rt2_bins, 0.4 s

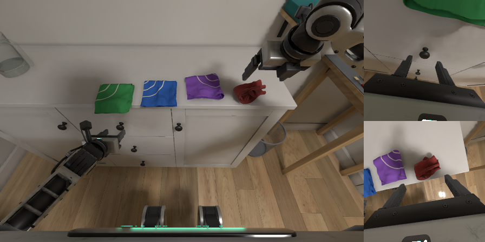R 475 -242 936, 43 -1 -90, -2 -100 0, 100. L 429 275 692, 82 -2 -58, -2 -100 0, 60. Base. Head 0 54. Camera 113 0 1215, 58 0 -81, 0 -100 0

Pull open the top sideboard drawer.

0 128 128 128 128 128 128 24 145 128 116 128 128 128 115 128 128 128 128 128
